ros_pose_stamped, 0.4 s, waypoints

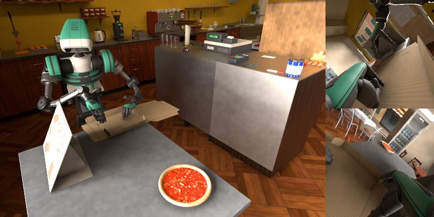R 567 -8 863, 15 5 -99, 95 28 16, 96, tips 15 -12 123, 22 104 125, 4 107 125, -13 107 121, -28 104 102. L 519 164 791, 36 -47 -81, -49 64 -59, 0, tips 21 -44 80, 17 -48 124, 6 -44 74, -10 -40 66, -22 -39 59. Base. Camera 1814 -182 1532, -79 41 -46, 47 88 -3
right_pose: {position: {x: 0.5673, y: -0.0083, z: 0.8633}, orientation: {x: 0.595, y: 0.800, z: 0.065, w: 0.048}}
right_gripper: {position: 0.0960}
right_thumb: {thumb_x: 0.0149, thumb_y: -0.0120, thumb_z: 0.1231}
right_index: {index_x: 0.0218, index_y: 0.1041, index_z: 0.1248}
right_middle: {middle_x: 0.0039, middle_y: 0.1066, middle_z: 0.1252}
right_ring: {ring_x: -0.0129, ring_y: 0.1072, ring_z: 0.1214}
right_little: {little_x: -0.0281, little_y: 0.1044, little_z: 0.1022}
left_pose: {position: {x: 0.5194, y: 0.1638, z: 0.7910}, orientation: {x: -0.303, y: 0.901, z: -0.295, w: 0.098}}
left_gripper: {position: 0.0000}
left_thumb: {thumb_x: 0.0213, thumb_y: -0.0440, thumb_z: 0.0802}
left_index: {index_x: 0.0172, index_y: -0.0479, index_z: 0.1244}
left_middle: {middle_x: 0.0058, middle_y: -0.0438, middle_z: 0.0744}
left_ring: {ring_x: -0.0098, ring_y: -0.0399, ring_z: 0.0665}
left_little: {little_x: -0.0221, little_y: -0.0391, little_z: 0.0593}
base: {forward: 0.0000, left: 0.0000, turn_left: 0.000}

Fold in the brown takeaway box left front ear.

right_pose: {position: {x: 0.4732, y: -0.0388, z: 0.8712}, orientation: {x: 0.548, y: 0.821, z: 0.131, w: 0.089}}
right_thumb: {thumb_x: 0.0150, thumb_y: -0.0120, thumb_z: 0.1231}
right_index: {index_x: 0.0211, index_y: 0.1053, index_z: 0.1244}
right_middle: {middle_x: 0.0040, middle_y: 0.1063, middle_z: 0.1259}
right_ring: {ring_x: -0.0126, ring_y: 0.1067, ring_z: 0.1216}
left_pose: {position: {x: 0.5196, y: 0.1637, z: 0.7810}, orientation: {x: -0.304, y: 0.903, z: -0.289, w: 0.095}}
left_thumb: {thumb_x: 0.0221, thumb_y: -0.0441, thumb_z: 0.0806}
left_index: {index_x: 0.0170, index_y: -0.0470, index_z: 0.1239}
left_middle: {middle_x: 0.0058, middle_y: -0.0438, middle_z: 0.0743}
left_ring: {ring_x: -0.0098, ring_y: -0.0399, ring_z: 0.0664}
left_little: {little_x: -0.0217, little_y: -0.0388, little_z: 0.0595}
base: {forward: 0.0001, left: 0.0000, turn_left: 0.000}
